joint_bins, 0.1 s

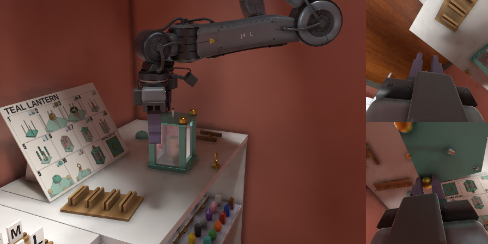R joints -18 -8 -19 101 73 -77 140, 275 -167 187, 0 0 -100, 29 96 1, 24. L joints -38 -5 4 125 27 -87 -21, 201 290 244, 0 0 -100, 22 -98 0, 24. Torso joints 786. Base. Camera 14 1056 522, 15 -94 -30, -99 -16 0

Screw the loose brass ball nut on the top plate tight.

128 128 128 128 128 128 128 106 128 128 128 128 128 128 128 64 128 128 128 128
